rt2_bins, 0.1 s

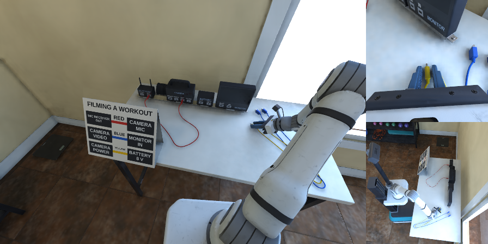R 584 -209 865, 51 54 -67, 73 -68 0, 22. Base. Camera 1 155 1521, 66 4 -75, 6 -100 0

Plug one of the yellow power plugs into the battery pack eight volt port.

0 126 126 128 128 128 128 205 128 128 128
